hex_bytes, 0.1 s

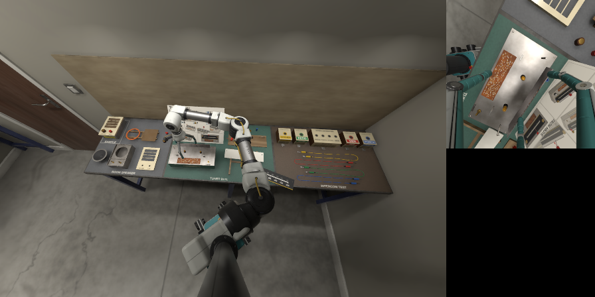R -274 933 497, 0 100 0, 5 0 100, 143, tips 0 -80 200, 65 37 199, -69 40 200. Base. Head -35 62. Camera 1080, 0 89 46, 100 0 0

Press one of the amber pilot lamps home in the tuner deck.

82780381E8008008003BB8008178048008008008177FA802800800800800800
